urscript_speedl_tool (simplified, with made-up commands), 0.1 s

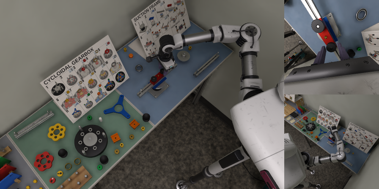R 126 1079 697, 0 100 0, -49 0 87, 39. Base. Camera 1227, 1 89 45, 100 -1 0

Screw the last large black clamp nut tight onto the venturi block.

speedl(in_tool([-0.001, 0.001, 0.007, 0.02, -0.09, -2.02]), a=5)
rq_move(165)
set_base([0.000, 0.000, 0.00])
